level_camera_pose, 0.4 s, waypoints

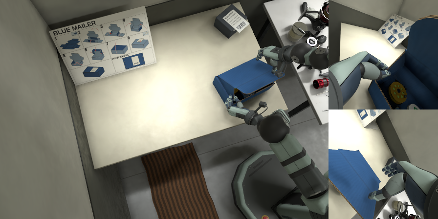R 409 1044 499, 8 99 -12, -58 15 80, 70, tips 12 -2 104, 18 81 105, 3 81 105, -11 81 102. L 295 1181 406, -9 38 92, 98 -14 15, 0, tips 12 -33 105, 17 -43 106, 3 -45 105, -9 -35 101. Base. Camera 1291, -1 96 28, 100 1 0
R602761375508599488442515580070t500500500i500500500m500500500r500500500 L574795351491538592598486515000t500500500i500500500m500500500r500500500 B500500500

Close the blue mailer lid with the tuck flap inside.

R600762375509599489441514580070 L574798351492539592598484515000t502477490i500512495m500504498r499497502
